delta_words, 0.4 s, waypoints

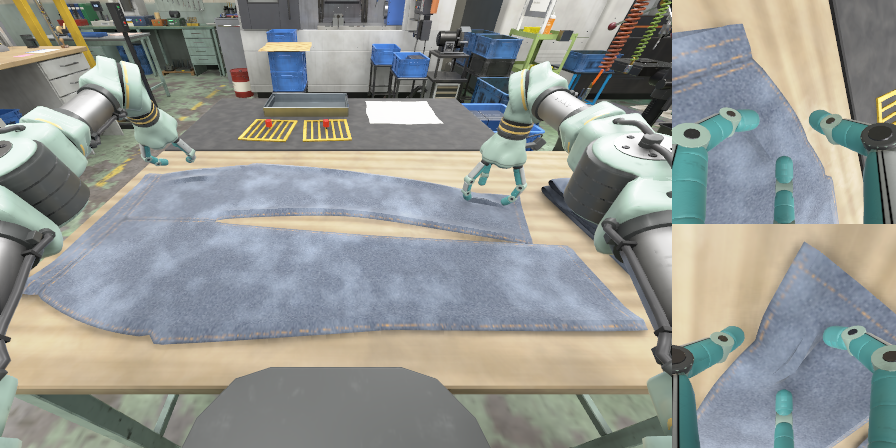R 373 373 561, 1 100 4, -25 5 -97, 80, tips 0 -48 147, 42 24 147, -41 24 147. L -427 322 664, -13 84 53, -20 -55 81, 52, tips 0 34 146, 30 -17 146, -29 -17 147. Base. Head 0 40. Camera 401, 0 65 76, 100 0 0

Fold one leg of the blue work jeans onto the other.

R right 1 down 13 away 2 cw 2t500500500i499500500m500500500 L right 0 tipaway 0 open 1t500500500i500500500m500500500 B499500500 E500501
